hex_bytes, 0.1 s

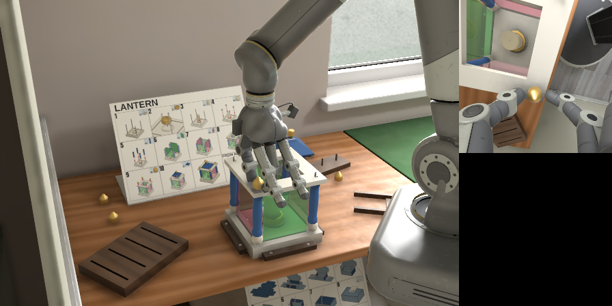R 61 590 1075, 0 100 0, 53 0 -85, 32, tips 0 -29 176, 30 121 160, 0 26 178, -30 122 159. Base. Camera 793, 0 44 90, 100 1 0

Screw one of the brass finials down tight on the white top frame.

8008008007FF80082AD338008328018008008008007C5802800800800800800800
